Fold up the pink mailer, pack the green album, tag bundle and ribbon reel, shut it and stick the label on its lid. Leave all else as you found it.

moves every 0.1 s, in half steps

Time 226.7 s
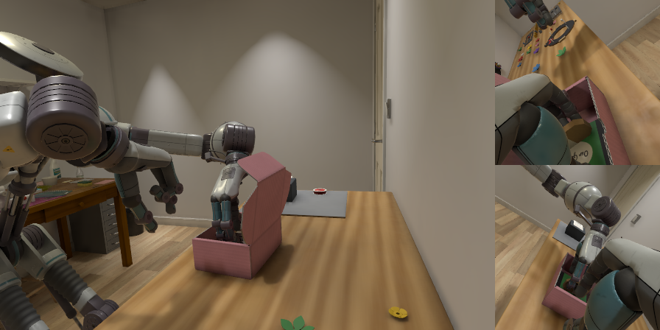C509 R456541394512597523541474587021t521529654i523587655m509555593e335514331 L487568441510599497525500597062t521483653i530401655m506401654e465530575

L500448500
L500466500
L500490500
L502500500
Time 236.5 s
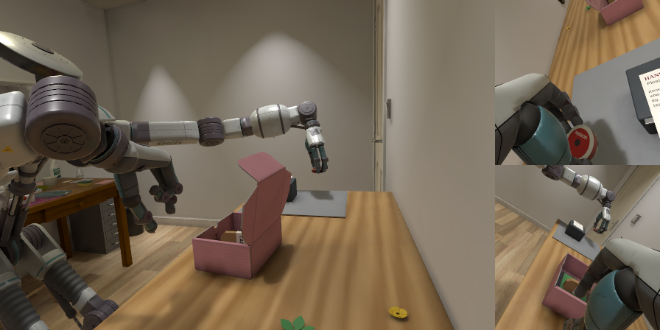C509 R456541394512597523541474587021t521529654i523587655m509555593e335514331 L570555572511599501492500600049t521477653i530408655m506408654e457513604

L430476437500508502500
L420494430500510504500
L421496426498510504500
L421498424498510504500e476512536
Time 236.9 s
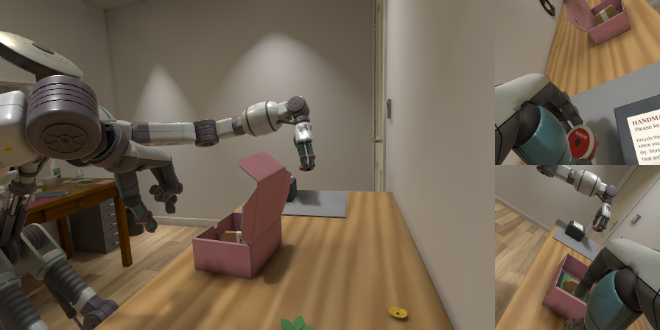C509 R456541394512597523541474587021t521529654i523587655m509555593e335514331 L553549557510600501499499600049t521477653i530408655m506408654e449516617

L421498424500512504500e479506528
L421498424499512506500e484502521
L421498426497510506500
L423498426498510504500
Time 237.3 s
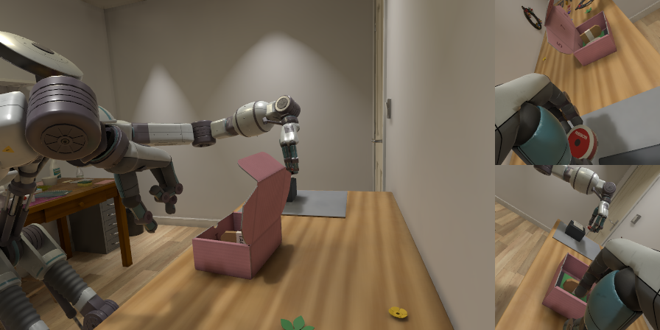C509 R456541394512597523541474587021t521529654i523587655m509555593e335514331 L538549542508600501506498600049t521477653i530408655m506408654e445517622

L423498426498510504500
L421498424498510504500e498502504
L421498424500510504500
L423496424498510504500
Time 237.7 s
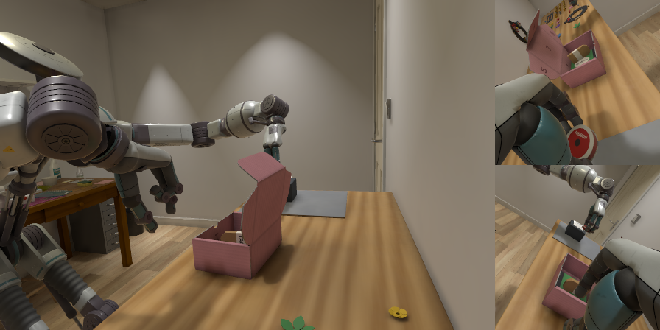C509 R456541394512597523541474587021t521529654i523587655m509555593e335514331 L519548525506600501513499599049t521477653i530408655m506408654e444517623

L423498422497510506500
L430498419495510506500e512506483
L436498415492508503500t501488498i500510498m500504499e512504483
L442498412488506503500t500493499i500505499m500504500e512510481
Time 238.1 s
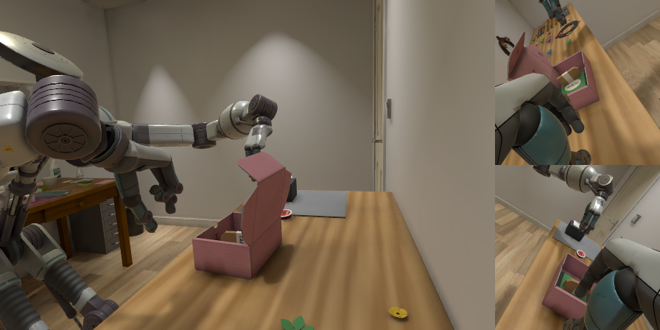C509 R456541394512597523541474587021t521529654i523587655m509555593e335514331 L504547507504600497520502598029t522465651i530419653m506411653e446519620

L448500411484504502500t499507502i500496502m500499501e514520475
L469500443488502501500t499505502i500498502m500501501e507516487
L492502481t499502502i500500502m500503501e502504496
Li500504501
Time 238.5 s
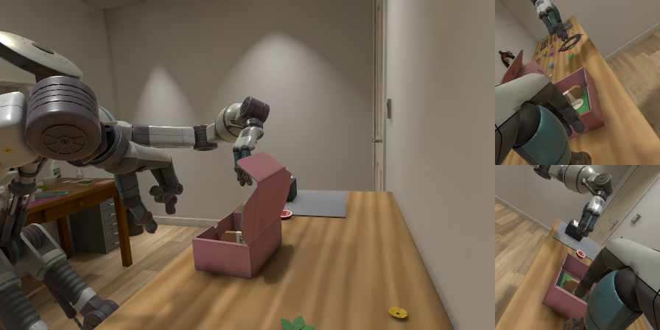C509 R456541394512597523541474587021t521529654i523587655m509555593e335514331 L497547495503600491522508597032t522468653i530418654m506412654e448521617

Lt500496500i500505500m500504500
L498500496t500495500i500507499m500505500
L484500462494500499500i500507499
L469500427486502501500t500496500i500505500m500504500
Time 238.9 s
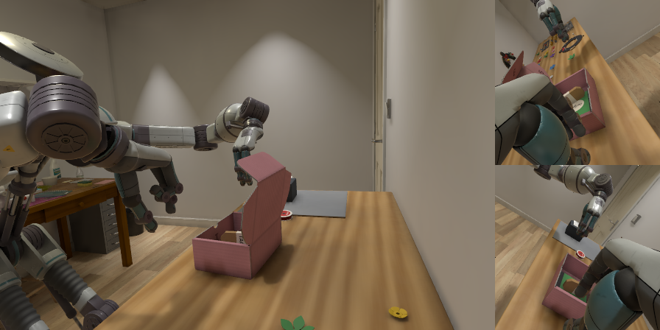C509 R456541394512597523541474587021t521529654i523587655m509555593e335514331 L496547492503599488522511597019t522462653i530426654m506419654e449522616

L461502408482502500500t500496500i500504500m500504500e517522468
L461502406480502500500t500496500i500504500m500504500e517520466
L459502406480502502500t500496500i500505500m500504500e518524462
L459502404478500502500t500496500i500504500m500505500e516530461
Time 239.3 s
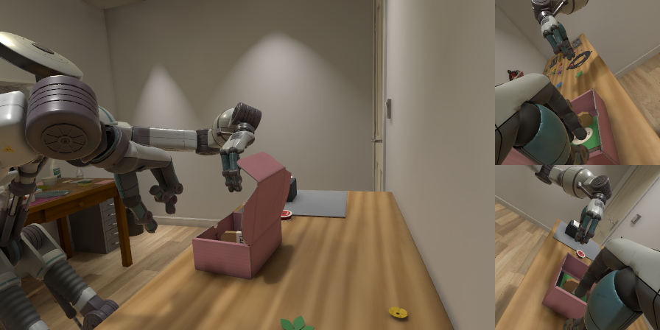C509 R456541394512597523541474587021t521529654i523587655m509555593e335514331 L489547474502597477523522595011t522458653i530430654m506423654e453526608

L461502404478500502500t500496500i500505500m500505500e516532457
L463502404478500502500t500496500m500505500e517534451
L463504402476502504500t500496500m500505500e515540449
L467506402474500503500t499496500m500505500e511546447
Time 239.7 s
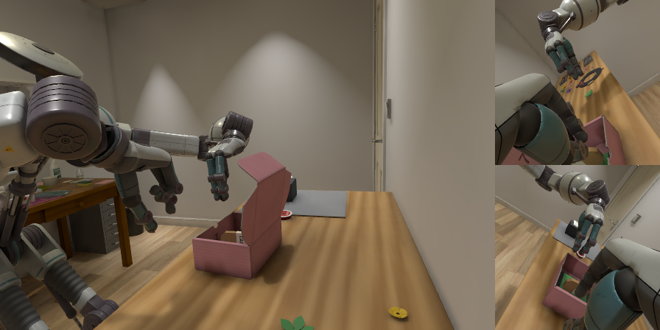C509 R456541394512597523541474587021t521529654i523587655m509555593e335514331 L479547449500592460523539589000t522453653i530435655m506430654e457533598

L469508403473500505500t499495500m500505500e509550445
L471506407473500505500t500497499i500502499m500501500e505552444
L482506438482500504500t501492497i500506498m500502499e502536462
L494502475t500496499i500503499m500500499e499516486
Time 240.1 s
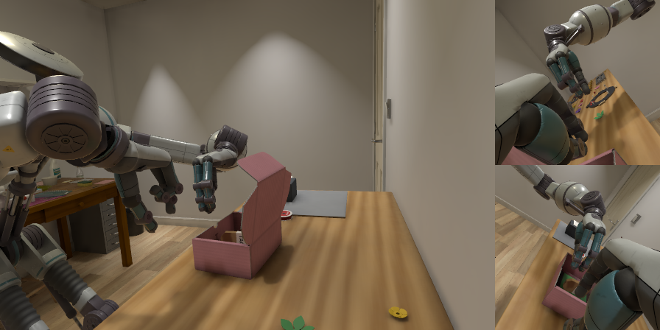C509 R456541394512597523541474587021t521529654i523587655m509555593e335514331 L473548430496584446522554582000t521450653i530435655m506434654e458542587

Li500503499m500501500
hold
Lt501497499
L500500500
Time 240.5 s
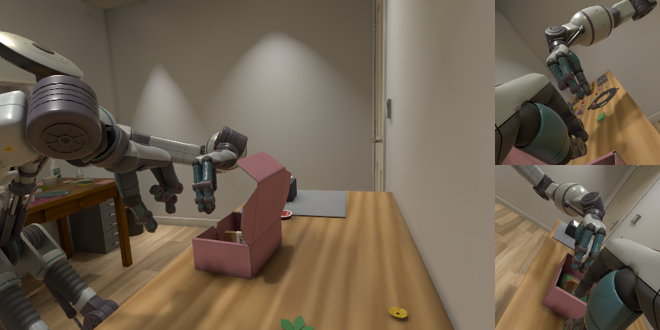C509 R456541394512597523541474587021t521529654i523587655m509555593e335514331 L473548430496583445521555581000t521450653i530435655m506435654e458543587

L513514495502500500500t501499499i500500499m500497500
L542544486506498499500t500512501i500487502m500485502
L556566481510498497500t501523502i501468503m500478501
L542566482512500497500t500531501i500469501m500476500
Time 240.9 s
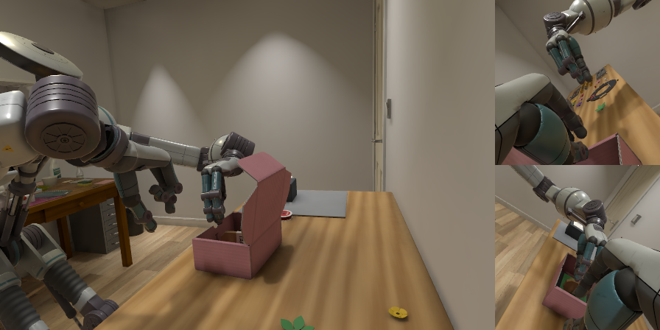C509 R456541394512597523541474587021t521529654i523587655m509555593e335514331 L480556428498585448521551583019t522460654i530421657m506421656e459546582

L523554490512500497500t500525499i499482498e506500480
L512536501510500497500t499514498i499491497m500486499e505492492
L509518513511500495500t500506499
L506506519511500495500
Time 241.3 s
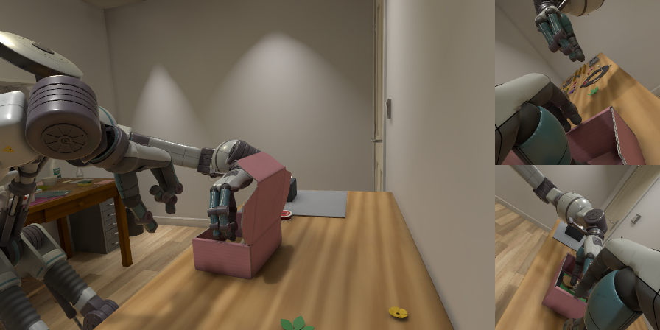C509 R456541394512597523541474587021t521529654i523587655m509555593e335514331 L484565428499589455523544587063t521484653i530401655m506401654e460545580

L506492523512498497500
L502474524514498497500
L493452527518496496500
L489428533520490496500e517416516
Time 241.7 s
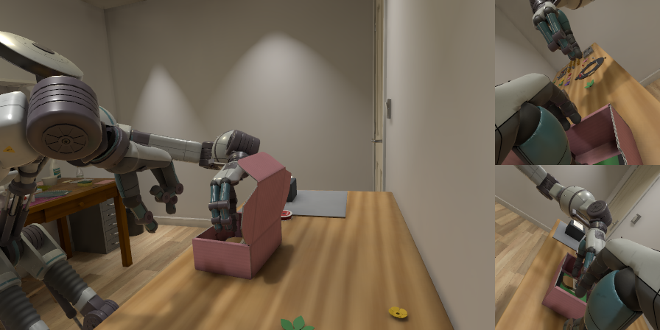C509 R456541394512597523541474587021t521529654i523587655m509555593e335514331 L485560434502594465522534592065t521485653i530400654m506400654e462537582

L490426545520482496500
L498452562518472498500
L507478575514466499500
L512490580512464501500
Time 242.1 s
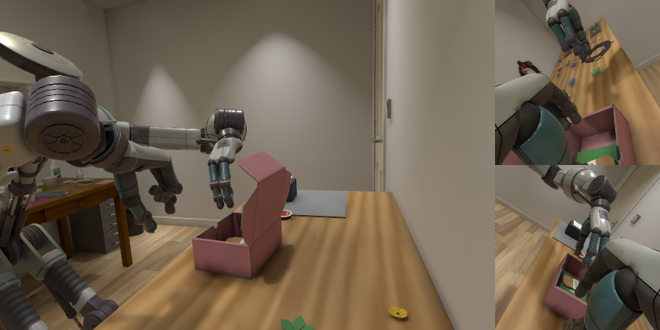C509 R456541394512597523541474587021t521529654i523587655m509555593e335514331 L484550447509597479504521598065t521485653i530399654m506400654e461522592

L517492578512464501500
L519494576512464501500e479466554
L527500575512464503500
L541506574510464503500
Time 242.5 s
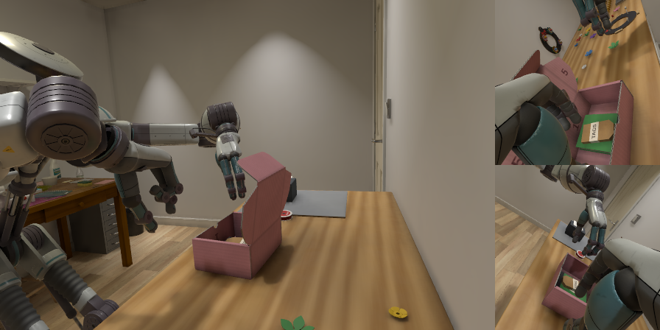C509 R456541394512597523541474587021t521529654i523587655m509555593e335514331 L489548464512599490477513597065t521485653i530399654m506400654e456516605

L555516572508464505500
L568522569505462507500
L574526569503462506500e481500532
L578528570503464506500e483496529
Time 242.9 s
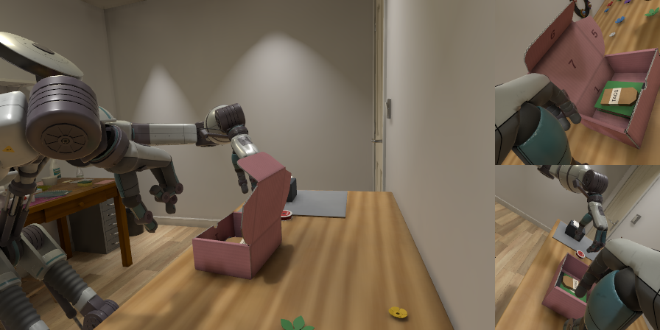C509 R456541394512597523541474587021t521529654i523587655m509555593e335514331 L502553480509600497451508587065t521485653i530399654m506400654e452516613

L577528574503464506500e483498527
L575530576503462506500e486504521
L575530580503462506500e486504521
L573532579501462506500e486502521
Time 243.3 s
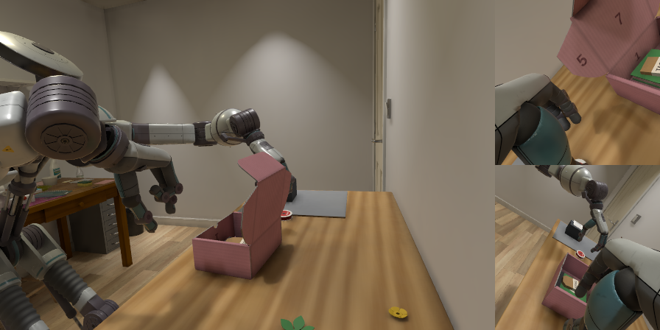C509 R456541394512597523541474587021t521529654i523587655m509555593e335514331 L516558494504600500431503572065t521485653i530399654m506400654e449517618

L560524566502470504500e491502513
L531512535502484502500
hold
hold
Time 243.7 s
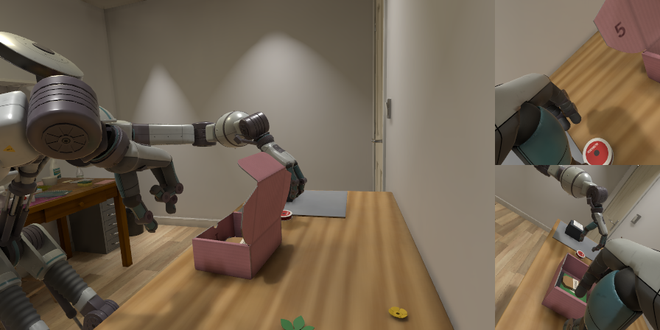C509 R456541394512597523541474587021t521529654i523587655m509555593e335514331 L526563505501600501419500559065t521485653i530399654m506400654e447517620

hold
hold
L500534496
L499566492
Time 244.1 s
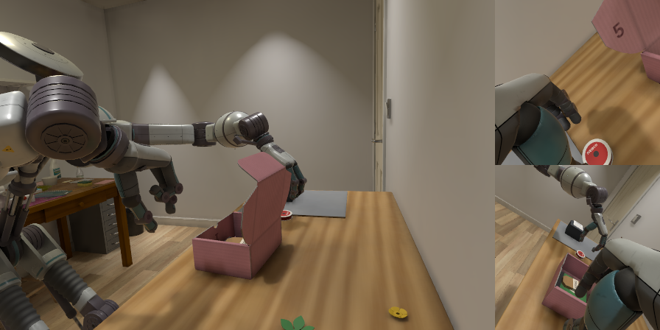C509 R456541394512597523541474587021t521529654i523587655m509555593e335514331 L526564505501600501419500559065t521485653i530399654m506400654e447518619

L499574494502502500500
L500556498
L500546500
L500540500e498512500
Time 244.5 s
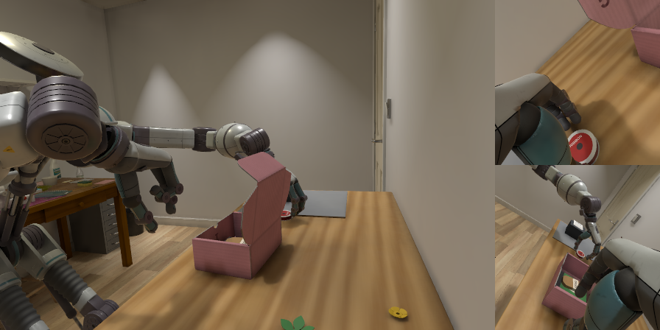C509 R456541394512597523541474587021t521529654i523587655m509555593e335514331 L526578504501600502420500560065t521485653i530399654m506400654e447523618

L500526500e498504502
Le500498500
hold
hold
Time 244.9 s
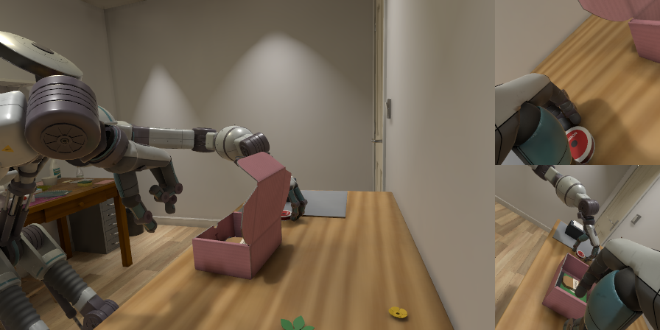C509 R456541394512597523541474587021t521529654i523587655m509555593e335514331 L526580504502600502420500560065t521485653i530400654m506400654e447524618

Lt500494500i500504500m500503500
Lt500493500i500505500m500505500
hold
Lt500495500i500505500m500505500
Lt500496500m500505500
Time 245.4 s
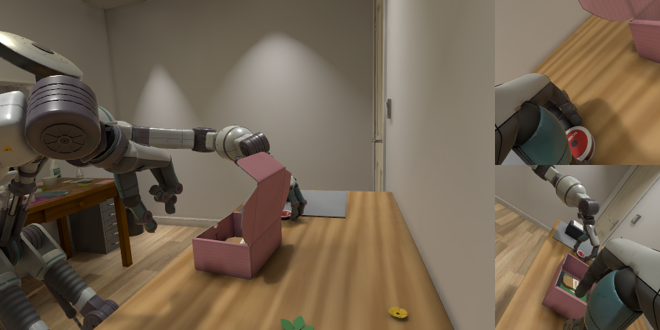C509 R456541394512597523541474587021t521529654i523587655m509555593e335514331 L526580504501600502420500560056t521480653i529403654m506405654e447523618

L500506502t500496500i500505500
Lt500501500m500499500
Li500504500m500499500
Lt500501500i500504500
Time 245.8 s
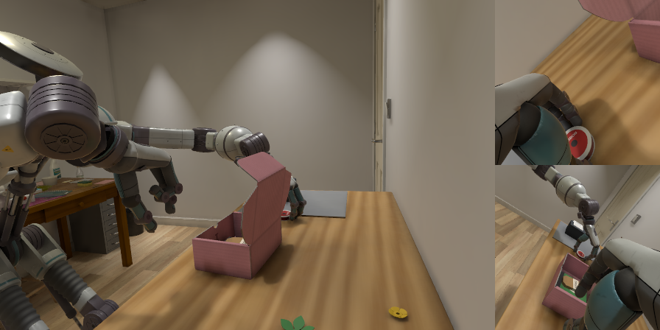C509 R456541394512597523541474587021t521529654i523587655m509555593e335514331 L526580504501600502420500560053t521479653i529406654m506406654e447523618

Li500504500
Li500505500
hold
Li500505500
Lt500499500i500501500
Lt500494499i500503499m500502499
Lt501489499i500506499m500503500
Lt501487498i500508498m500504499
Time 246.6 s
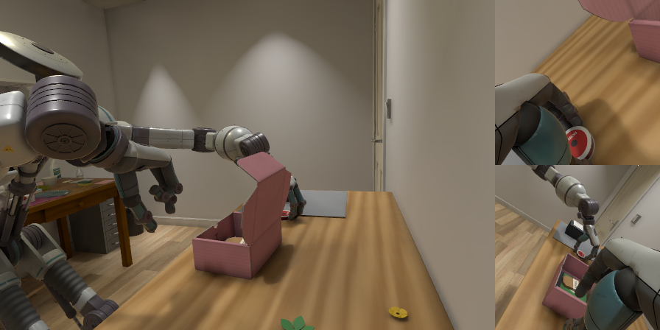C509 R456541394512597523541474587021t521529654i523587655m509555593e335514331 L526580504502600502420500560050t521478653i529408654m506407654e447524619

Li500508499
Li500509499m500505499
hold
Li500508499
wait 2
L500478500
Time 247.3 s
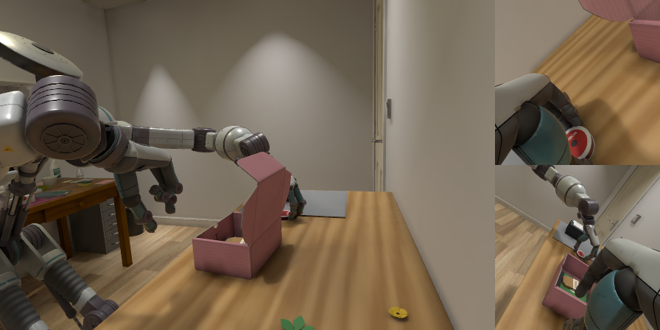C509 R456541394512597523541474587021t521529654i523587655m509555593e335514331 L526580504502600502420500560049t522477653i530409654m506408654e447524619

L496450498500502500500
L483428490500514500500
L466426483502528500500
L458422476502534498500e502466504
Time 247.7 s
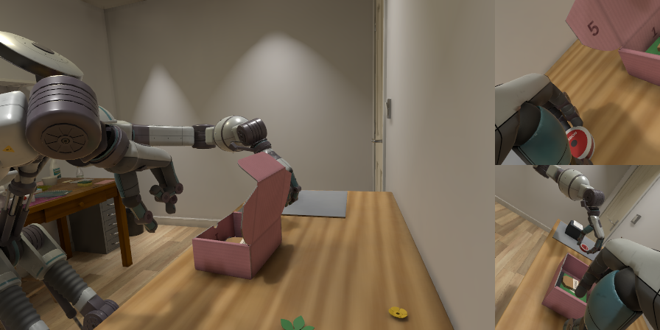C509 R456541394512597523541474587021t521529654i523587655m509555593e335514331 L521566501503600502429501570048t522477653i530410654m506408654e447520619

L454430473502534500500
L451444465502536500500
L446458455500536500500
L441476446500536500500
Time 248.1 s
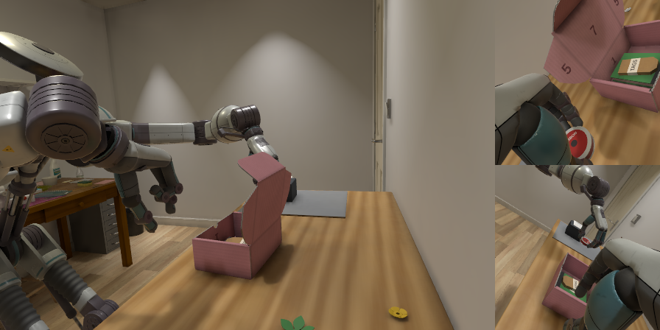C509 R456541394512597523541474587021t521529654i523587655m509555593e335514331 L510555493505600502449501586048t522477653i530410654m506408654e448515618

L438486440502536498500
L434492437502536498500e521498466
L434492435500536500500e521496466
L436492436500534500500e522502464
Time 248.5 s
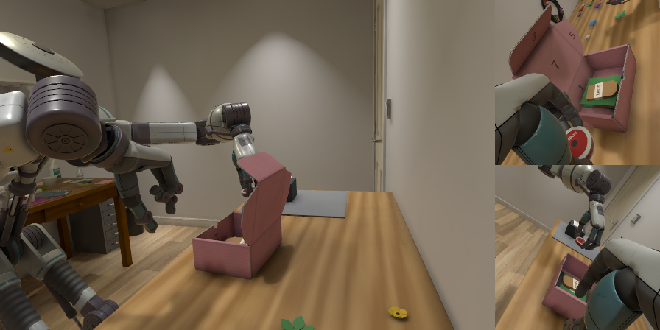C509 R456541394512597523541474587021t521529654i523587655m509555593e335514331 L496553480507600502474500597048t522477653i530410654m506408654e452515612

L438492436500534500500e524502456
L442494432500536500500e527502448
L449498429500536500500e528508442
L459504424500534500500e531510429
